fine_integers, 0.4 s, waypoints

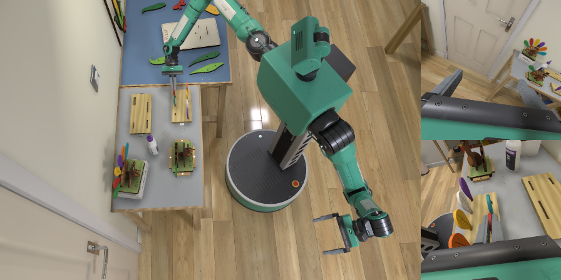R 402 -495 110, 39 72 -57, 87 -49 -1, 5. L 320 519 403, 82 -35 -45, -29 -94 19, 110. Base. Camera 776 442 1734, -22 -33 -92, -85 53 1
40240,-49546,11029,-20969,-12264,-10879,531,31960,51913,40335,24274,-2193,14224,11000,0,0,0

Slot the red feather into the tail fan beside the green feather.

40771,-48698,18029,-21050,-12209,-10930,40,31851,51992,40342,24257,-2191,14242,11000,-9,-12,-13
